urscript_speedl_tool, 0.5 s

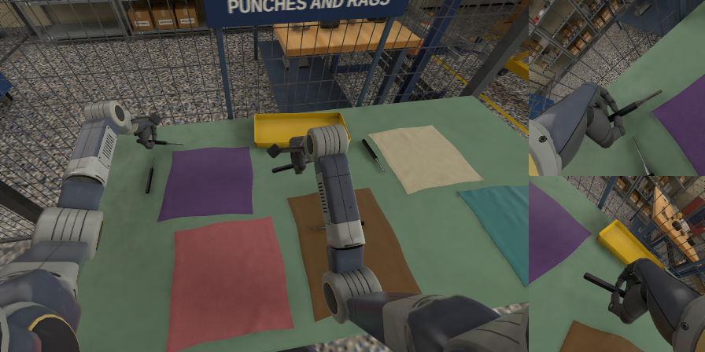R 93 540 455, 0 100 0, -15 0 99, 3, tips 18 33 106, 19 58 108, 7 44 64, -10 42 57, -22 41 52. L -383 576 589, 0 100 0, 6 0 -100, 2, tips 17 -33 107, 18 -57 108, 6 -44 64, -10 -42 57, -22 -41 52. Base. Head 0 52. Camera 1453, 0 79 61, 100 0 0

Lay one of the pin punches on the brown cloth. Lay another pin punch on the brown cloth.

speedl(in_tool([-0.077, -0.124, -0.003, 0.01, 0.00, 0.02]), a=5) # right
rq_move(254) # right
set_thumb([0.000, 0.000, 0.000]) # right
set_index([0.000, 0.000, 0.000]) # right
set_middle([0.000, 0.000, 0.000]) # right
set_ring([0.000, 0.000, 0.000]) # right
set_little([0.000, 0.000, 0.000]) # right
speedl(in_tool([0.001, 0.000, 0.000, 0.00, 0.00, 0.00]), a=5) # left
rq_move(255) # left
set_thumb([0.000, 0.000, 0.000]) # left
set_index([0.000, 0.000, 0.000]) # left
set_middle([0.000, 0.000, 0.000]) # left
set_ring([0.000, 0.000, 0.000]) # left
set_little([0.000, 0.000, 0.000]) # left
set_base([0.000, 0.000, 0.000])
set_head([0.00, 0.00])
